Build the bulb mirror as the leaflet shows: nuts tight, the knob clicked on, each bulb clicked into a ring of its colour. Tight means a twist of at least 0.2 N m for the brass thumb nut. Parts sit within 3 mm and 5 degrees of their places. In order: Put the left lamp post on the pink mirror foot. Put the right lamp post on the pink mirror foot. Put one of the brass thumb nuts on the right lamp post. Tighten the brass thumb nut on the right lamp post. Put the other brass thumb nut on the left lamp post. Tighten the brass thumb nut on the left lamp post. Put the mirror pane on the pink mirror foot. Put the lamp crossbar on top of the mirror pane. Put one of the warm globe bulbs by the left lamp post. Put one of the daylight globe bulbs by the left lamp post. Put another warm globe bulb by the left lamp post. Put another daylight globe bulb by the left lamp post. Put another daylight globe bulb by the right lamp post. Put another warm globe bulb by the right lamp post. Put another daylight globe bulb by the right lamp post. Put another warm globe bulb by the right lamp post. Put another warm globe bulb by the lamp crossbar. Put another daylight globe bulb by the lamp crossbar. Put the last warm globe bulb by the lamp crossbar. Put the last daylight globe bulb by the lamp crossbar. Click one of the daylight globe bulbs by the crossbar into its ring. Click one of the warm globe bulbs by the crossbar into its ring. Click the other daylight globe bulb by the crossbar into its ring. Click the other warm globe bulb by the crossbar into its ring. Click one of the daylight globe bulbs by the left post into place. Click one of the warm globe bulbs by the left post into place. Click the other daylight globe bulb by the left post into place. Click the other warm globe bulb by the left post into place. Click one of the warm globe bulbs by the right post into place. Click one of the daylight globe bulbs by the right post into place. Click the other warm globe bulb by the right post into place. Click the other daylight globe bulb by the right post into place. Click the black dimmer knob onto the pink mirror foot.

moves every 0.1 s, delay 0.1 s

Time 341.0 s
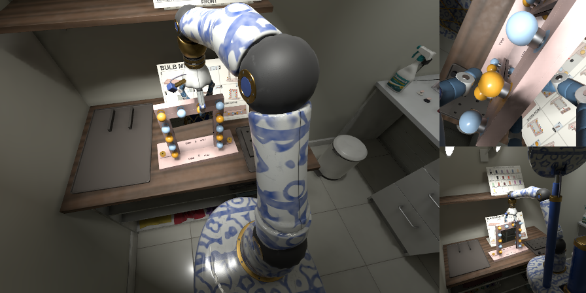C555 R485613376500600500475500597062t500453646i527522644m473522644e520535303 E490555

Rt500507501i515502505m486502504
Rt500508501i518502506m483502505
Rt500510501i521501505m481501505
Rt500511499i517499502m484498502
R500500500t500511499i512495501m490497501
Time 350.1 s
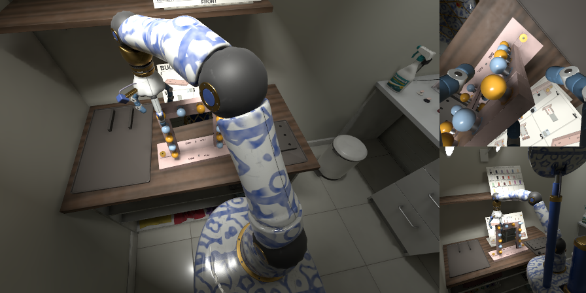C555 R451613367500600500458500591091t500444646i545526647m455527646e506541307 E490555

R496513497503490491500i501501500
R496516495504488490500
R496516495504488490500
R495515496503488490500
R495516496503488489500
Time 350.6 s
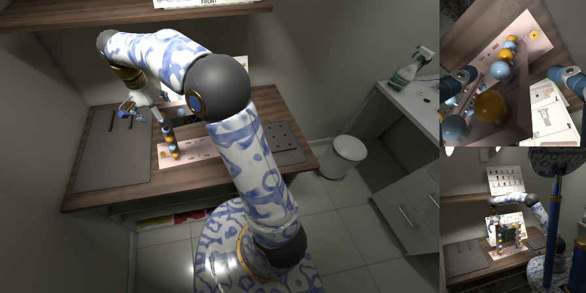C555 R450620365515599507443503582090t500446646i546527647m454526646e500544308 E490555

R496516496504489489500
R496516495504489489500
R497514495503489491500
R497512497502491493500
R498508498502494495500t500506500i495497500m505497500
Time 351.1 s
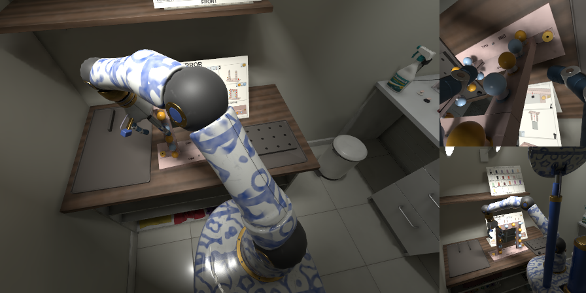C555 R448628363531593518428511569090t500446646i546527647m454526646e493548307 E490555

Rt500511500i491494500m510494500
Rt500512500i490494500m511494500
Rt500512500i490494500m511494500
Rt500504500i489494500m510494500
Rt500498500i490494500m499500500
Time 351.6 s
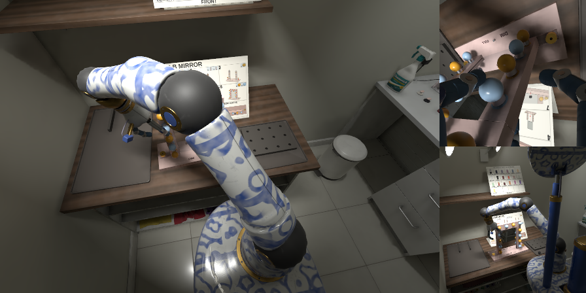C555 R447630363534592521425513565069t500457647i536521647m463521647e491549307 E490555

Rt500509498i491495497m510493497
Rt500522494i480489491m525485490
Rt500534488i469482481m539477480
R500500500500500500500t500535486i471483481m541475477
R498500500t500538485i480488487m542471474
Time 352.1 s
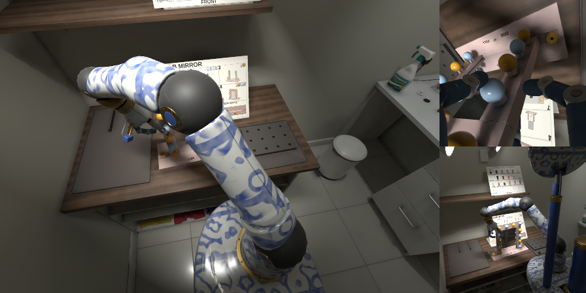C555 R448630363535592521426513565047t500460646i513508639m467522646e491549307 E490555

Ri494497498m540469474
Rt500535486i502501505m539467474
Rt500534486
Ri502501503m538466474
Ri499500499
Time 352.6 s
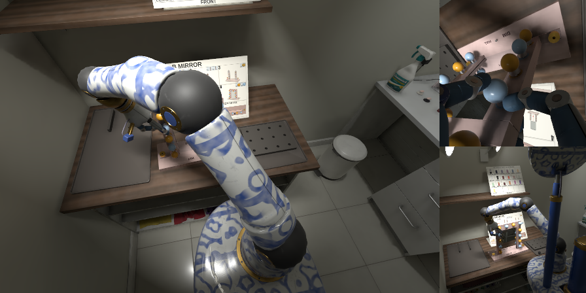C555 R448630363535591520426514566036t500463646i498499632m470524646e490549307 E490555

Rt500535485i498499498m537466474
hold
Rt500519494i500499500m522483491
Rt500499500i501501501m501500500
Ri502501502m499500500
Rt500499500i503502502m500501500
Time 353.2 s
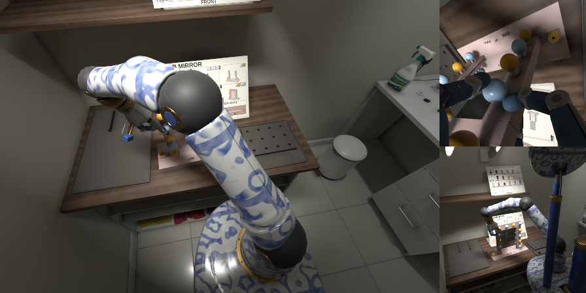C555 R448630363535591520426514566038t500461646i497498631m469524646e490549307 E490555

Rt500499500m500501500
R500500500t500499500i505503502m499501500
Rt500493500i519511508m492502500
Rt500485500i533519512m486503500
Ri536521511m488502500
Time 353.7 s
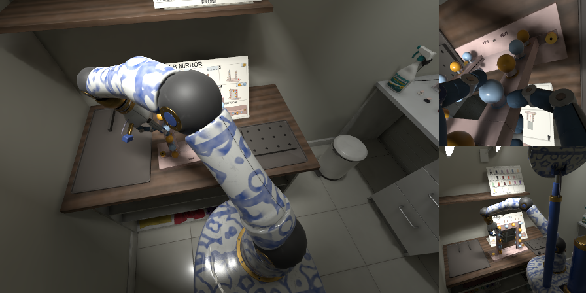C555 R447630363535592521425513565044t500457646i504502635m466526646e491549307 E490555

Rt500494500i527516507m494500500
Rt500502500i516509502m500498500
R500502500t500505500
R500508500t500504500i504502500
R500516500
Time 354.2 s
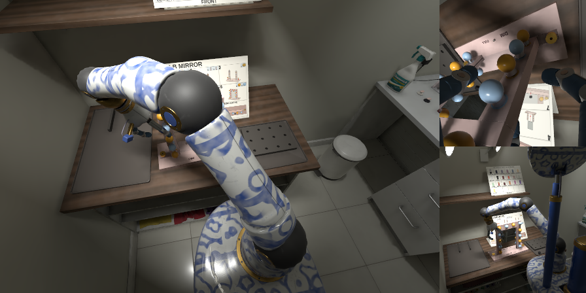C555 R447630363534592521425513565084t500447646i541524646m456526647e491549307 E490555

R500524500
R500527500t500501500
R500523500
R501517500t500504500i496498500m503498500
R501509500500499500500t500509500i492495500m508495500
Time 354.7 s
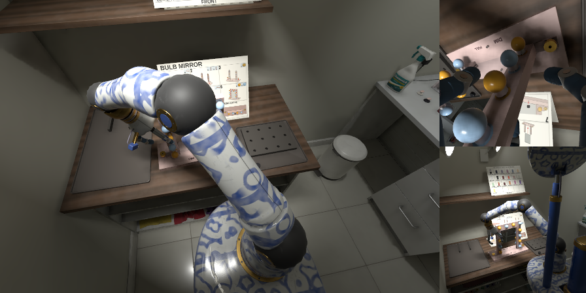C555 R447642363535591521425514565084t500450646i543525646m457525647e488552309 E490555

R500502500t500512500i490494500m510494500
Rt500512500i490494500m510494500
Rt500499500i490494500m510494500
Rt500505499i495497499m507495498
Rt500518495i483491493m520487492
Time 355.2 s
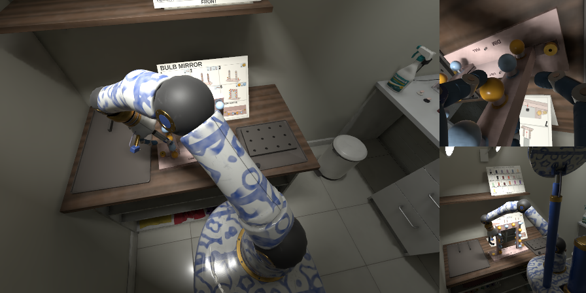C555 R447644363535591521425514565064t500457647i531518647m465521647e488552309 E490555

Rt500532489i471484484m533480483
Rt500537485i467481479m540476477
Rt500535486i479487486m538474477
R497500500500500501500t500536485i490494495m540469474
Rt500535486i500500504m538468474
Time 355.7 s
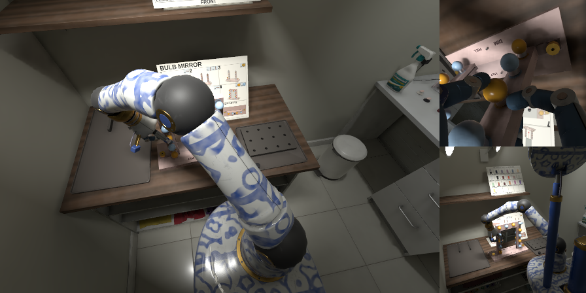C555 R448644363535591521426514565036t500463645i498499629m470524646e487552309 E490555

hold
Rm537467474
Ri500500499
Ri499499498m537466474
Ri499499499
hold
Rt500524492i500500501m529477486
Rt500506499i500501500m507494499
Rt500499500i501501500m499500500
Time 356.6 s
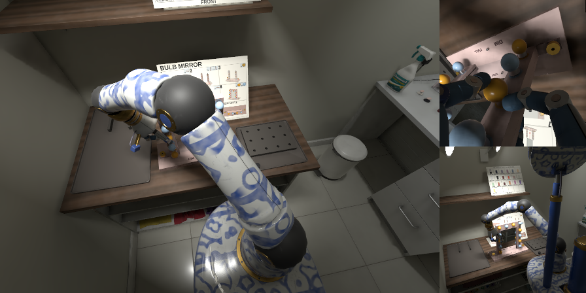C555 R448643363535591520426514566037t500462646i497498631m470524646e488553309 E490555

Rt500499500i502501500m499500500
Rt500499499i503501500m500501499
Rt500500499i503501501m499501500
R500500500t500495500i516510509m494501500
R500500500t500488500i531518513m487503500
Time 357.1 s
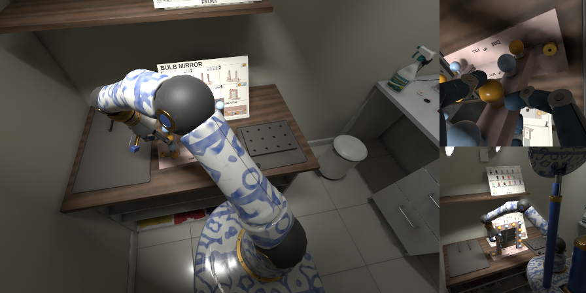C555 R447644363534592521425513565040t500458646i500499631m467525646e488552309 E490555

Rt500484501i537522513
Rt500492501i530517508m493501500
Rt500499500i519511503m498499500
R500503500t500505500m501498500
R500510500t500505500i505503500
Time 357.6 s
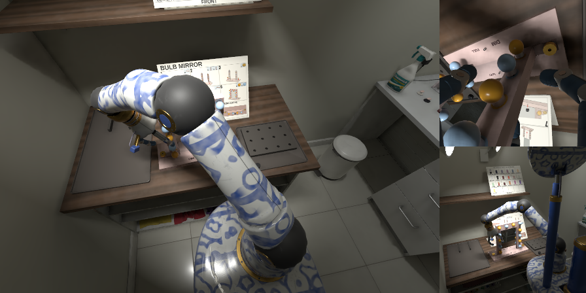C555 R447644363534592521425513565085t500446647i540523646m456526647e488552309 E490555

R500518500m501499500
R500525500
R500527500
R500523500
R500515500500499500500t500505500i495497500m504497500
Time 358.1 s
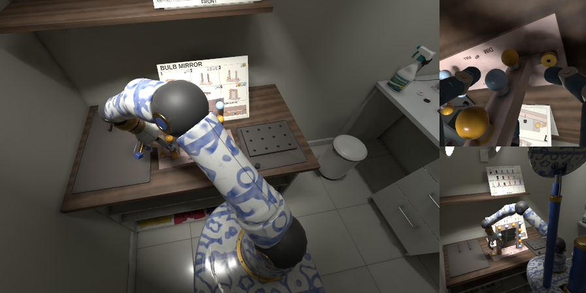C555 R447655363535592520425514565084t500450647i543525646m457525647e485556311 E490555

R500507499t500510500i491495500m509494500
Rt500512500i490494500m510494500
Rt500512500i490494500m510494500
Rt500499499i490494500m499500500
Rt500508498i493496498m509494498
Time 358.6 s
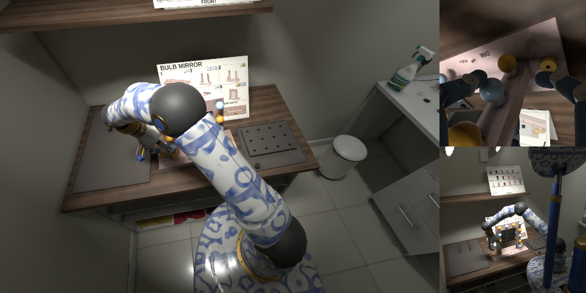C555 R447658363535592521425514565065t500458648i532518646m464522647e484558312 E490555

Rt500520494i481489492m524485491
Rt500533488i470483482m538477481
Rt500536485i469482480m541475476
R498500500t500536485i479488486m541472474
Rt500536485i492496498m539469475
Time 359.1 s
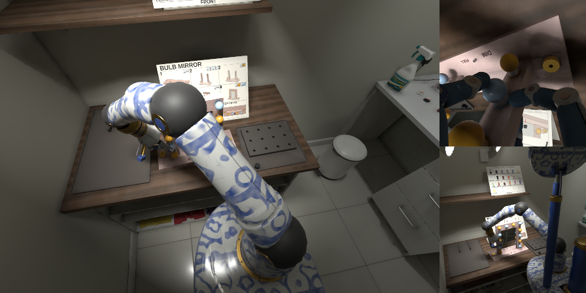C555 R448658363535591520425514565035t500462645i500500630m470524646e484558312 E490555

Ri501501506m538468475
hold
Ri501501502m537467475
Rt500536485i499499498
hold
Rm537466474
Rt500536484i500499500
